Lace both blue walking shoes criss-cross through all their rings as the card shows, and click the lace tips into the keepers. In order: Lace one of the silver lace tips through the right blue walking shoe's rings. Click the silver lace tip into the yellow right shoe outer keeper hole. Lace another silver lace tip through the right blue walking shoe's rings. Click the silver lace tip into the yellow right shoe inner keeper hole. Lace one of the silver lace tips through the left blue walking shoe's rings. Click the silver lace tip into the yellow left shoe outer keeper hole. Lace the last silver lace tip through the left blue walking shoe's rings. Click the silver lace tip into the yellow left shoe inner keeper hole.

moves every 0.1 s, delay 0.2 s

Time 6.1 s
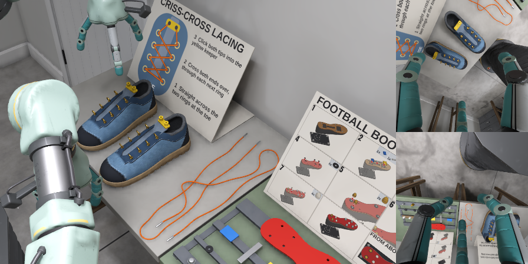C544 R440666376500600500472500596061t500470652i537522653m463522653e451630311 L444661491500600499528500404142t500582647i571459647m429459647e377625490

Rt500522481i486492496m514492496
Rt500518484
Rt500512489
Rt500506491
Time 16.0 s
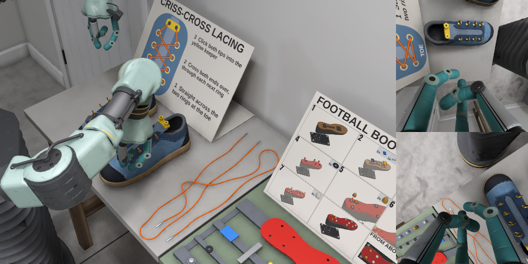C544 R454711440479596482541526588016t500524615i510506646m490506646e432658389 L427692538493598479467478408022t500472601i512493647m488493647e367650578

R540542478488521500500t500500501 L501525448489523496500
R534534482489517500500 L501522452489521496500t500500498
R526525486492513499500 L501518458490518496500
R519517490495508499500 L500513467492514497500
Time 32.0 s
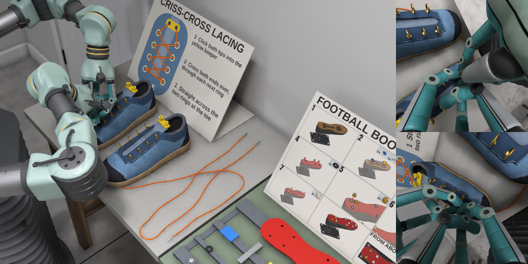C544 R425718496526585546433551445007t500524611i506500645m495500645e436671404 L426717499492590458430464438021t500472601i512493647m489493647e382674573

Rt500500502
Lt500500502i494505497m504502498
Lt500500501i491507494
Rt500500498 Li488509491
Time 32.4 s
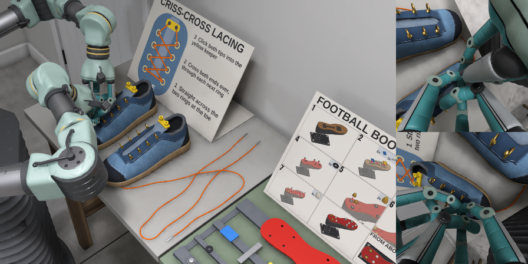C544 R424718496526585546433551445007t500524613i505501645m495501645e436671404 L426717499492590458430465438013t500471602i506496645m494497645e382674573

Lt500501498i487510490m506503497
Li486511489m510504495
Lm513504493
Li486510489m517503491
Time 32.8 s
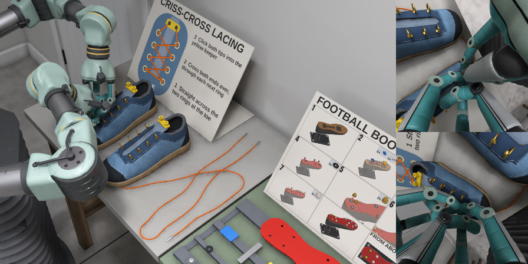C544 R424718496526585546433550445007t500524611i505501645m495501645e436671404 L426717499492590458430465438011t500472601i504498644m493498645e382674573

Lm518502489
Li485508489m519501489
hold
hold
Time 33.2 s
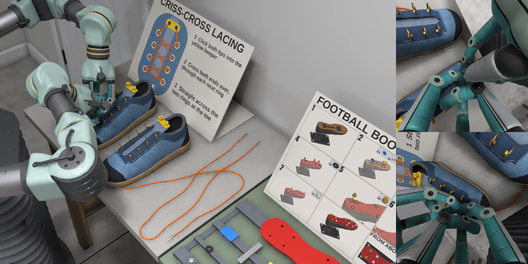C544 R424718496526585546433550445007t500524611i505501645m495502645e436671404 L426717499492590458430465438010t500472600i505499644m494499644e382674573

Rt500500502i509505502m491505502
Rt500500499i508505500m492505500
Ri508504500m492504500
Ri505502501m489504502
Ri501501502m492503504
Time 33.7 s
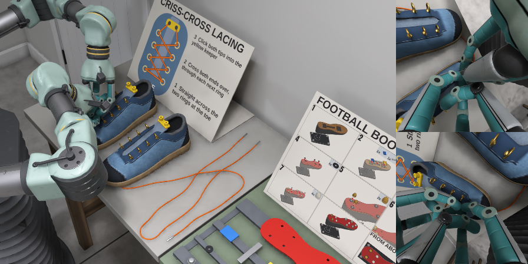C544 R425718496526585546433551445012t500524612i509504645m493504644e436671404 L426717499492590458430465438009t500473601i505499644m495499644e382674573

Rt500500501i499501501m495502504
Rm497501504
Rt500500502
Rt500500502i499500500
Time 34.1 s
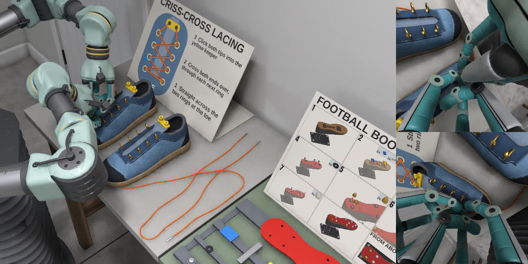C544 R425718496526585546433551445017t500524610i514506647m491506643e436671404 L426717499492590458430464438010t500472600i505500644m495499644e382674573

Rt500500502
Rt500500502
hold
Rt500500498
hold
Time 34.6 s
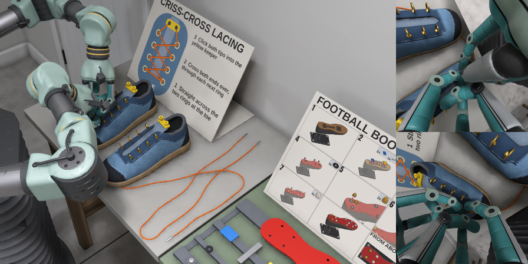C544 R425718496526585546433551445015t500524613i512507646m492505644e436671404 L426717499492590458430465438009t500473601i505500644m495499644e382674573

R499498499
R498494497
R496490494500499498500t500500501m496502502 L500497500
R494487492501497494500 L501497502499500499500
R494486492501496491500t500500502m497502502 L503497503498500499500
R495488493501495489500t500500502 L503497503
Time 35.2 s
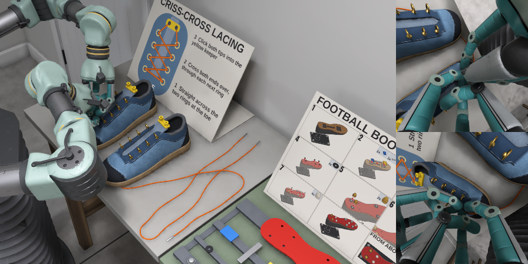C544 R424716495526585546434551445017t500524612i512507646m490506646e436670403 L426717499492590458430464438009t500472600i506501644m496500644e382674573

R496491495501495491500m500501500 L502498502
Rm501500499 L500499501499501500500
R498497498500498497500
hold
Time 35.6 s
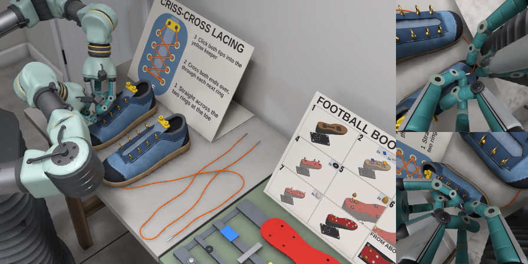C544 R423712493533581549443559442019t500524614i512507646m488507647e435666402 L427716500492589456430464439009t500473601i506502644m496500643e381675574

hold
hold
R499499500500503501500
R499500501501507502500
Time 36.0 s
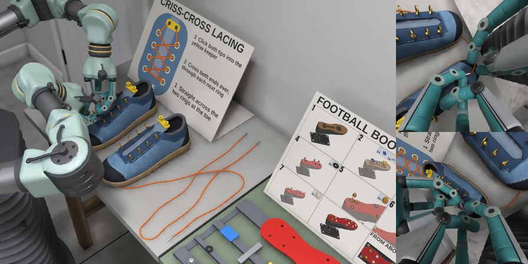C544 R423712493534580549445559441019t500524614i512507646m488507646e435665402 L427716500492589455429463440009t500472600i506502644m496500643e381675574

R499500503501513504500
R499501504501517505500
R499501506501520506500
R498501506501521507500
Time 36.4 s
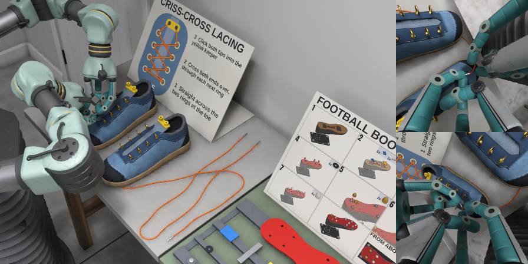C544 R423713493536581547438558447019t500524614i512507646m488507646e435665404 L427717500492589455429463440009t500472601i506502644m496500643e381675574

R498501505501521507500
R499502505501520506500
R500503504501515504500
R500505503501510503500
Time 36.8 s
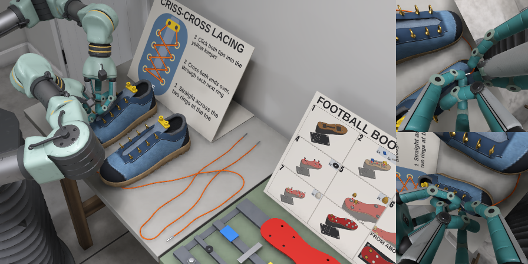C544 R423713495540583538423553464019t500524614i512507646m488507646e434664411 L427717500492589455429463440009t500473601i506502644m496500643e381675574

R500505502
R500504501
R500502500500501500500
L499498499
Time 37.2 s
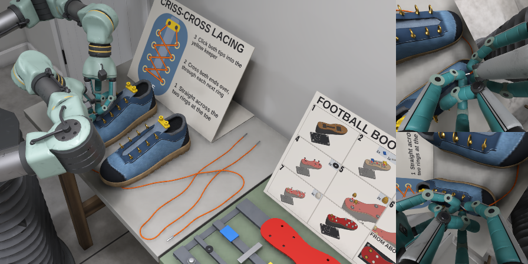C544 R423715496541584535418551474019t500524614i512507646m488507646e434664416 L427717500492589455429463440009t500472600i506502644m496500643e381675574

hold
hold
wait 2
Ri491495496m510494496
hold
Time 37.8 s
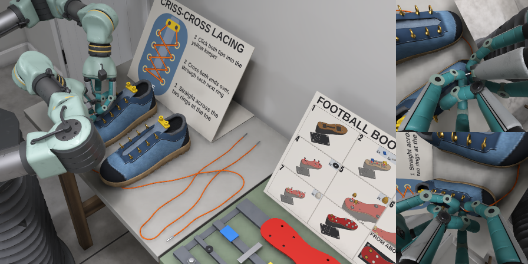C544 R423716497541585534418551474019t500524614i512507646m488507646e434665416 L427716500492589455429463440009t500473601i506502644m496500643e381675574

Rm508495497
Ri493497497m508495496
Ri491496497m510495495 Lt500499501i493494498m502498499
Ri488495495m513494493 Lt500499502i490491496m503497498
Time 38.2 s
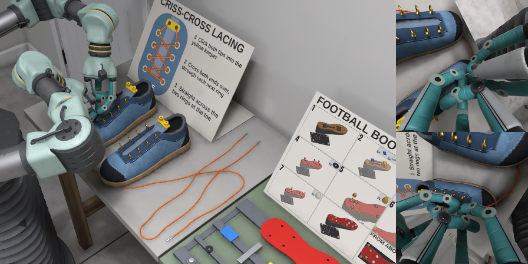C544 R423716497541585534418551474009t500524614i506503644m494502644e434665416 L427716500492589455429463440009t500472600i506502644m496500643e381675574

Rt500500498i487496494m515495491 Li488492495m505497497
Rt500500497i485497491m517496489 Li486493493m507500496
Ri483500490m518499489 Lt500501498i484496491m510504494
R499498499 Li482498490m513507493
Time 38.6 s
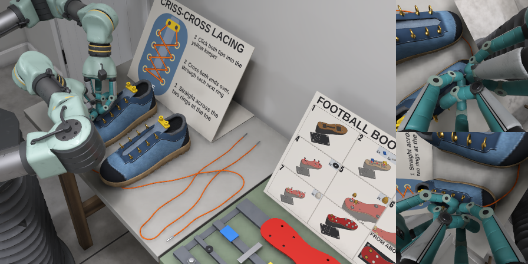C544 R423716497541585534418551474007t500524613i505499645m495500645e434665416 L427716500492589455429463440012t500472602i505497644m495495644e381675574

Ri497502498m505503496
Rm504502497
Rt500500501m503501498 L500499499i496504497m506505497
Rt500500502 Li494506496m508508495
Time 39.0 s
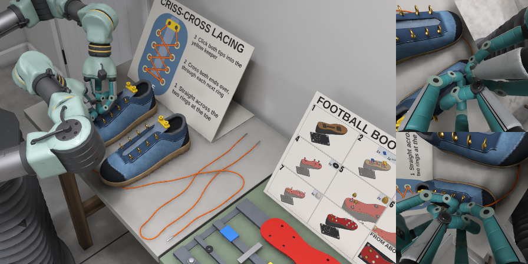C544 R423716497541584534418551474008t500524611i506501645m495502644e434665416 L427716500492589455429463440011t500472600i505496644m495496644e381675574

Rm504499499 Lt500499501i491507494m510510493
Ri505505502m494505503 Lt500499502i487505493m512509492
Rt500500498 Li485502492m513507491
Ri509507503m491506503 Li482498491m515504491
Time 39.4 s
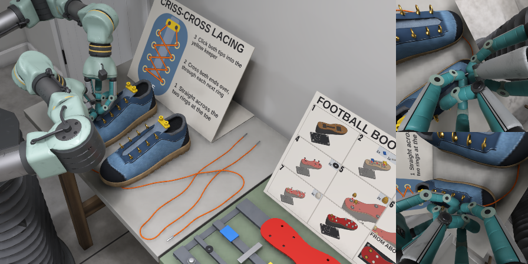C544 R423716497541585534418551474009t500524613i506502645m494502645e434665416 L427716501492589455429463440010t500472601i506502644m496501644e381675574

Ri511508503m496502501
Ri504503501m499500500
Ri498499499m501499499
Rt500500501i495497499 Lt500501498i495494498m504495498
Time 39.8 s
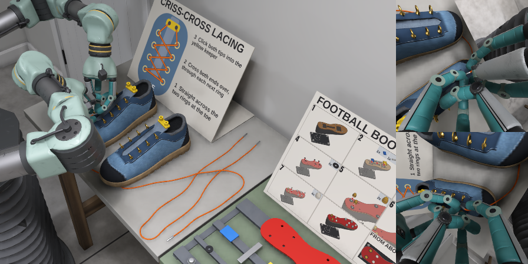C544 R423716497541584534418551474023t500524611i516510648m487508647e434665416 L427716500492589455429463440010t500471602i505502644m495501644e381675574

Lt500500499i493490497m506493496
Rt500500502 Li492489496m508492496
Lt500500501i489492494m511497494
Rt500499502 Lt500500501i487499492m513504492
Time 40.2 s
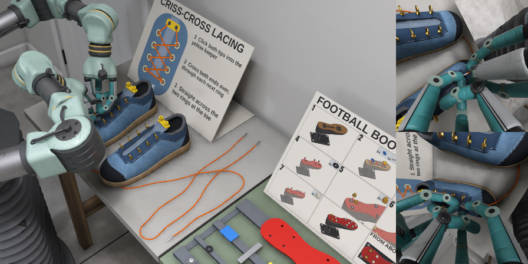C544 R423716497541584534418551474019t500524612i512508647m488507646e434665416 L427716500492589455429463440013t500472601i505495644m495494644e381675574

Li485506491m512511491
hold
hold
hold
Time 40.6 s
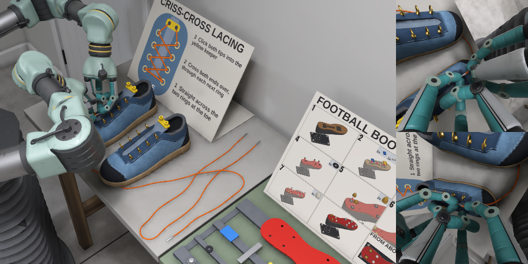C544 R423716497541584534418551474018t500524614i512507647m488507646e434665416 L427716500492589455429463440013t500472602i505495644m495494644e381675574

hold
hold
R500500499
hold
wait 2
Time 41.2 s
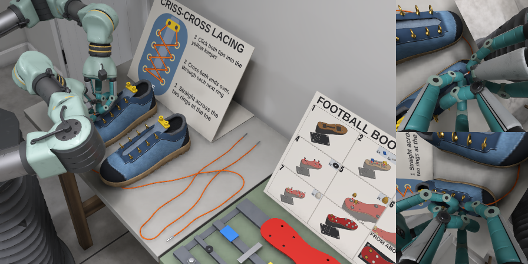C544 R423716497541584534418551474018t500524614i512507647m488507646e434665416 L427716500492589455429463440011t500472602i505497643m494497643e381675574

hold
hold
Ri491494496m510494496
hold
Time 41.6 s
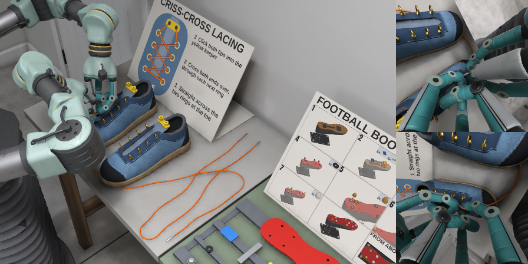C544 R423716497541584534418551474018t500523614i512507647m488507646e434665416 L427716500492589455429463440011t500472602i505497643m494497643e381675574

hold
Rm505498498
Rm508497496
Rm512496495
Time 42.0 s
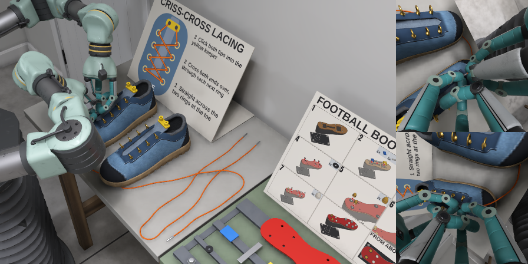C544 R423716497541585534418550474010t500524614i507503645m494503644e434665416 L427716500492589455429463440011t500472602i505497643m494497643e381675574

Rt500500497m514496493
Ri493498497m515496492 Li496502499m506503498
Rt500500497i487498494m514496491 Li494503499m509505498
Ri481497490m512497491 Li491505497m509504498
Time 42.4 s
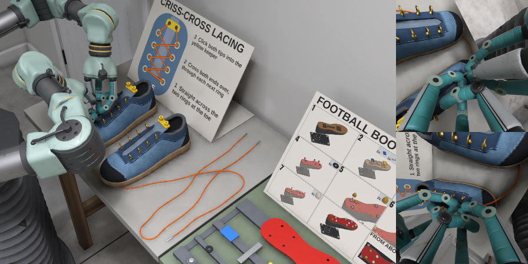C544 R423716497541585534418551474007t500524613i509502646m498501643e434665416 L427716500492589455429463440011t500472602i505497643m494497643e381675574

Ri486498493m508498493 Lt500500498i489505495m511505496
Rt500500501i491499496m502500498 Li486505492m513505493
Ri493498496m500500499 Li485504490m513504491
Rt500500502i493498497m499500500
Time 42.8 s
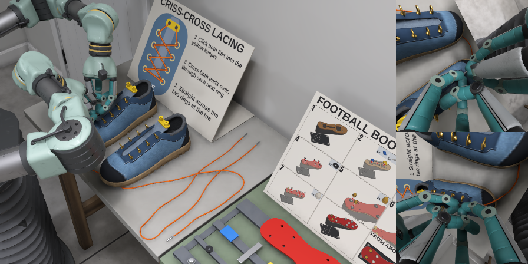C544 R423716497541585534418550474007t500524611i509503646m499501642e434665416 L427716501492589455429463440010t500472601i505499646m496499646e381675574

Rt500500502i497499498m497502503
Rt500500501i506502500m492505504
Rt500500498i509502500m491506504
Rt500500497i509502500
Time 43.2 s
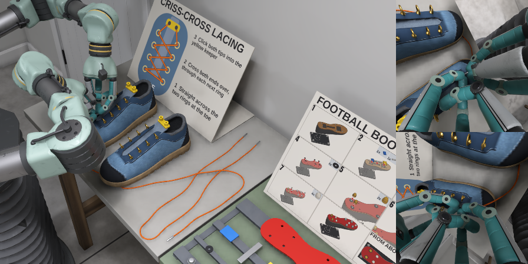C544 R423716497541585534418550474009t500524613i508505646m495502644e434665416 L427716501492589455429464440009t500472600i505500645m495499645e381675574

Ri502501501m497502501 Lt500500502i497498498m503499498
Ri498500501 Lm503498498
Ri496500501 Lt500500499i495496497m504497497
Rt500500501m501500499 Li492495496m506497496
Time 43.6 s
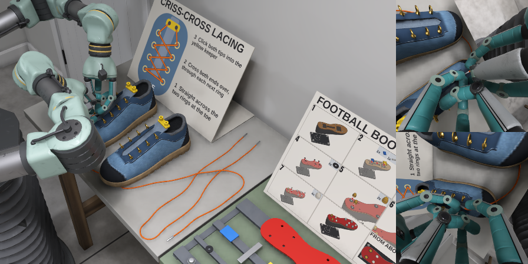C544 R423716497541584534418551474021t500524610i515507646m488507647e434665416 L427716500492589455429463440010t500472601i505500644m495500644e381675574

Rt500500502 Li490496494m509498495
Li488498493m511501494
Rt500500502 Lt500500501i485502491m514505492
Rt500500502 Li484504490m513507492
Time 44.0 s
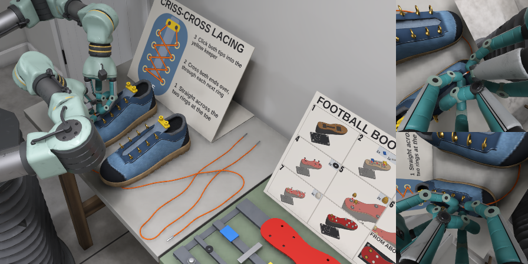C544 R423716497541584534418551474018t500524612i512507647m489507646e434665416 L427716500492589455429463440013t500472600i505495644m495495644e381675574

Rt500500502
hold
hold
hold
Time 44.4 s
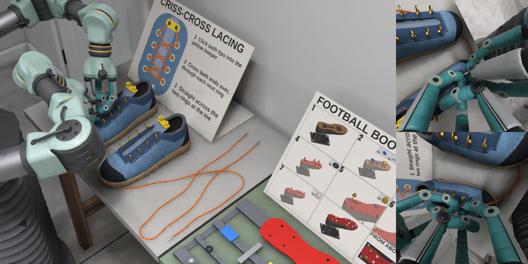C544 R423716497541584534418551474018t500524614i512507647m489507646e434665416 L427716500492589455429463440011t500472601i505498644m495497644e381675574

R498497499498500500500
R497495499496500499500
R494491499492500498500
R492487499489500498500
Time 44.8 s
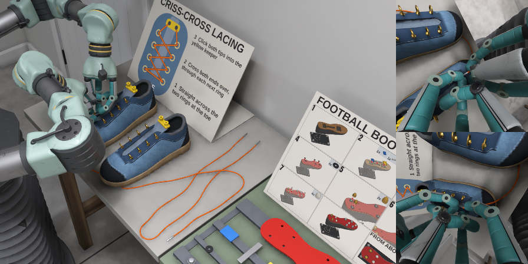C544 R423716497541585534418550474018t500524614i512507647m489507646e434665416 L427716500492589455429463440011t500472601i505498644m495498644e381675574

R491485500487499498500
R491484499486499498500
R492487499489499498500
R494490499492500498500
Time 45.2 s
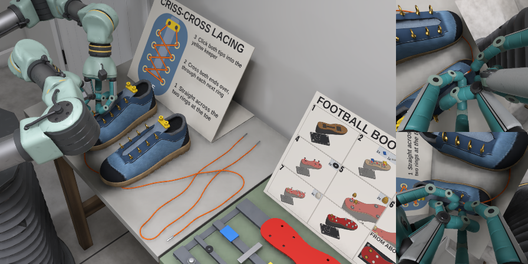C544 R422713497543587525419549468018t500524614i512507647m489507646e431658422 L427716500492589455429463440011t500472601i505498644m495498644e381675574

hold
hold
hold
hold
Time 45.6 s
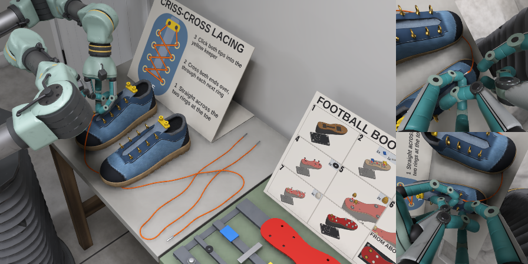C544 R420710496544588515420547463018t500524614i512507647m489507646e427652427 L427716500492589455429463440011t500472601i505498644m495498644e381675574

R501500498501497501500
R503501498504494503500
R507504497507490506500
R510506497509487508500
R512507497510485509500
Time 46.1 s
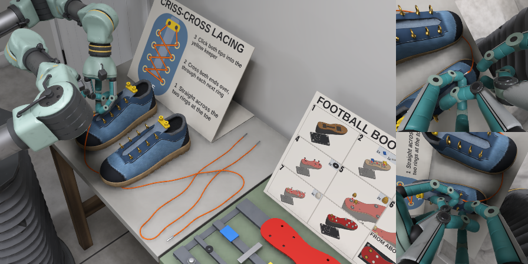C544 R420710496543589517420546461018t500524614i512507647m489507646e428652425 L427716501492589455429463440011t500472601i505498644m495498644e381675574

R511508498510485509500
R508508499509488507500
R506508500506492504500
R503507501503496502500
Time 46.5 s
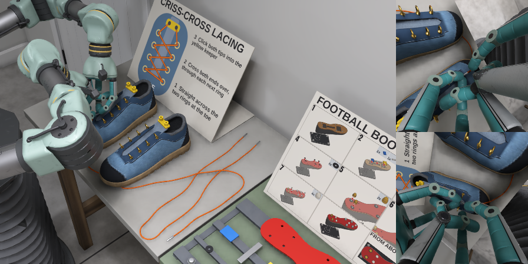C544 R423713496531590532423543453018t500524614i512507647m489507646e434663414 L427716500492589455429463440011t500472601i505498644m495498644e381675574

R501505501
hold
hold
hold
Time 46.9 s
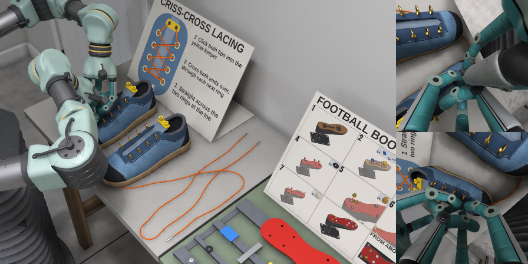C544 R425715497525589539425543450018t500524614i512507647m489507646e435669409 L427716500492589455429463440011t500472601i505498644m495498644e381675574

hold
Ri492495497m509494496
Ri490495496
hold
Rm504498499
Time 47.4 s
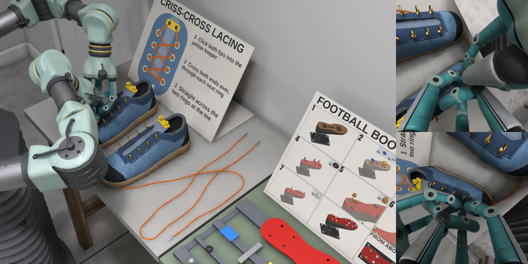C544 R425716497525589539424543450018t500524614i512507647m489507646e435669409 L427716500492589455429463440011t500472601i505498644m495498644e381675574

hold
Ri496499498
Rt500500497
Rt500500496
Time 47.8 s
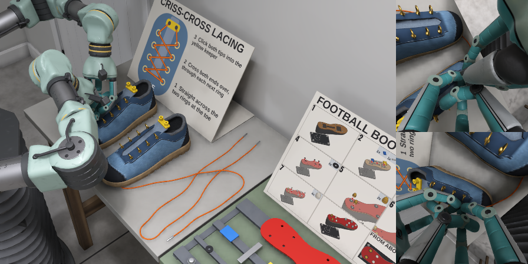C544 R425716497525589539424543450009t500524615i507503645m494502645e435669409 L427716500492589455429463440011t500472601i505498644m495498644e381675574

Rt500500497
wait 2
Rt500500501
hold
Rt500500502
Rt500500502i505504502m494505502
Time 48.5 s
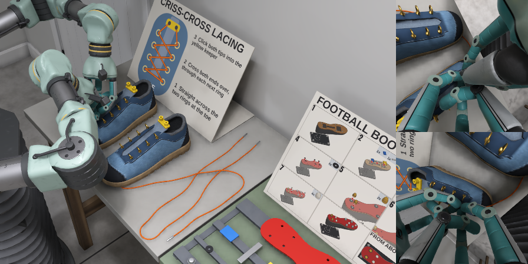C544 R425716497525589539424543450009t500524611i507502645m494502645e435669409 L427716500492589455429463440011t500472601i505498644m495498644e381675574

Rt500500501
Rt500500498
hold
Rt500500498i501501500
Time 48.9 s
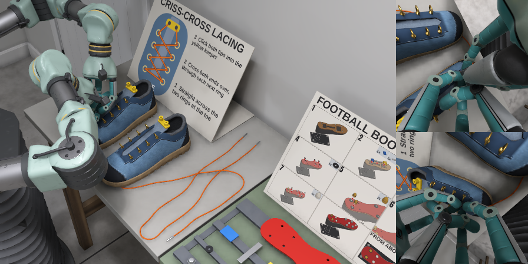C544 R425716497525589539424543450014t500524613i510505646m491505646e435669409 L427716500492589455429463440011t500472601i505498644m495498644e381675574

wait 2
Rt500500501
Rt500500502
Rt500500502
Rt500500502
Rt500500502
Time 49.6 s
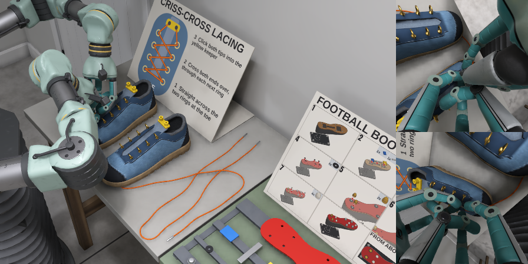C544 R425716497525589539424543450018t500524611i512506647m488507647e435669409 L427716500492589455429463440011t500472601i505498644m495498644e381675574

hold
hold
R499499499
R499500499
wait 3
Ri491495496m508495497
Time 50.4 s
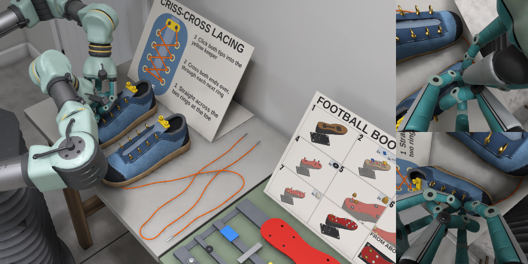C544 R425716497525589539424543450018t500524614i512506647m488507647e435669409 L427716500492589455429463440011t500472601i505498644m495498644e381675574

Rm510495496
Ri492496497
Ri492496497m507496497
Ri490496495m509496495
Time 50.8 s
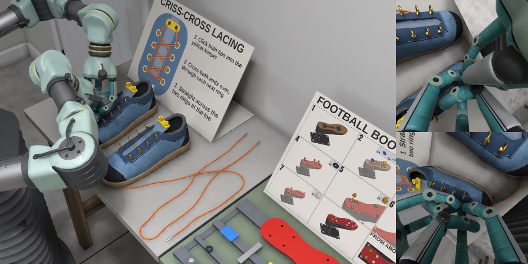C544 R425716497525589539424543450013t500524614i508504645m492505645e435669409 L427716500492589455429463440011t500472601i505498644m495498644e381675574

Ri487495493m511495493
R500499500i485495491m514495492
Ri483496489m516496489
Ri482497489m518497489
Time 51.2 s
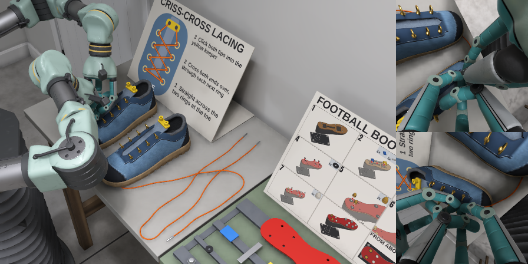C544 R425716497524589539424542450008t500524614i505501645m494501644e435669409 L427716501492589455429464440011t500472601i505498644m495497644e381675574

hold
hold
hold
Lt500501499i507496502m493496502
Li509495501m491495501
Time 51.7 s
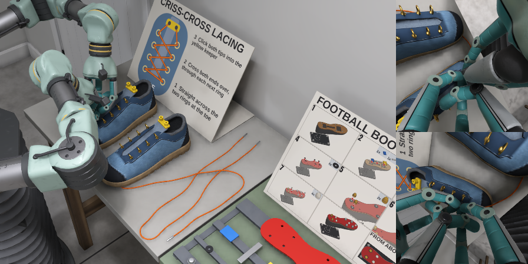C544 R425716497524589539424542450007t500524614i505501645m495501644e435669409 L427716501492589455429464440011t500472601i505498644m495497644e381675574

Li508496500m492496500
Li509496500m493496500
Lt500499501i502499502m498499502
Li499500502m501500502
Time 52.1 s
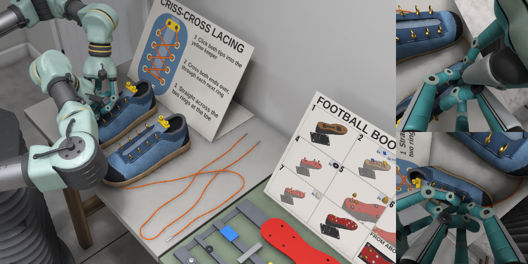C544 R425716497525589539424543450007t500524614i505501644m495501644e435669409 L427716500492589455429463440020t500473600i512494644m489494644e381675574

Lt500499502i497501502m502501502
Li497501501
hold
hold
